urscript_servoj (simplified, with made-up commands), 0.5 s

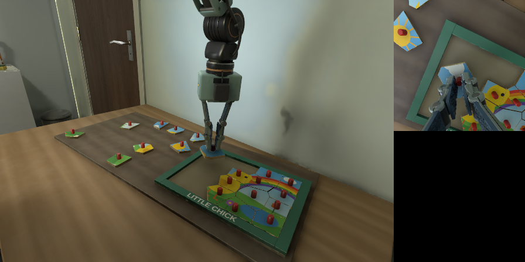R joints 14 51 6 90 -7 40 -53, 569 -93 806, 0 1 -100, 75 -67 -1, 10. Torso joints 358. Base. Camera 168 -403 1061, 67 62 -41, 69 -72 4
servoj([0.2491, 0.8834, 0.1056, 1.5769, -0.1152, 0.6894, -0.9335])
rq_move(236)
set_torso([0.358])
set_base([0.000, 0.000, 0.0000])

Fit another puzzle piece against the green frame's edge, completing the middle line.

servoj([0.4330, 1.0611, 0.2571, 1.2565, -0.2880, 0.8541, -1.5630])
rq_move(255)
